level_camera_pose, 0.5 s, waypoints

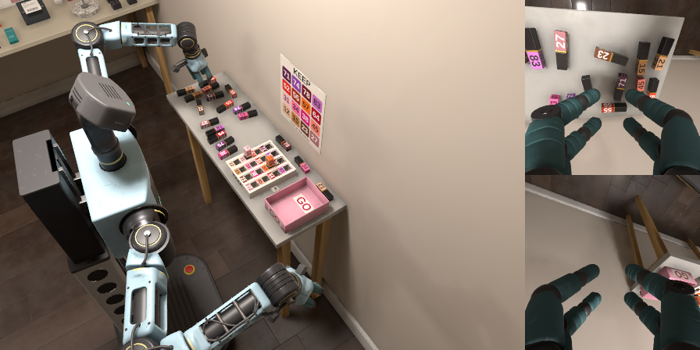R 59 1042 472, 28 88 38, -80 0 60, 27, tips 19 -22 131, 19 21 131, -19 21 131, -19 -21 131. L -271 1065 1322, 6 97 22, -55 -15 82, 26, tips 19 21 131, 19 -21 132, -19 -21 131, -19 21 131. Base. Camera 1228, -3 78 62, 100 4 0
R515760368528588538420500560027t500500500i500500500m500500500r500500500 L432766581506597522445485582026t500500500i500500500m500500500r500500500 B500500500

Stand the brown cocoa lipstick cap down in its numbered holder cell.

R515761368528588537420500560026i500500499m500500499 L415780583486593534403480515026i500501500m500501500r500499500
